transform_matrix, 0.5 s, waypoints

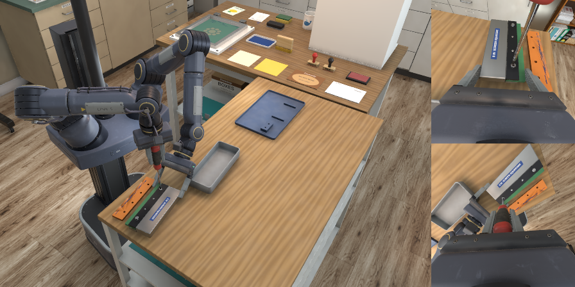R 491 -104 182, 1 0 -100, -33 -94 0, 29. L 503 -81 24, 26 -78 -58, -95 -32 0, 96. Camera 1221 -571 996, -53 53 -66, 71 71 1
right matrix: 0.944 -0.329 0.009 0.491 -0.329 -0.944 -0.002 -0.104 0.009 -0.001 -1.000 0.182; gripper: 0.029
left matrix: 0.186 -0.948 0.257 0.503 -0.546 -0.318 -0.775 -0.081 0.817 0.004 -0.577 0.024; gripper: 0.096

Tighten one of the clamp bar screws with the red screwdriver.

right matrix: 0.508 -0.861 0.005 0.491 -0.861 -0.508 -0.007 -0.104 0.009 -0.001 -1.000 0.175; gripper: 0.000
left matrix: 0.185 -0.948 0.257 0.503 -0.547 -0.317 -0.775 -0.081 0.817 0.003 -0.577 0.024; gripper: 0.087
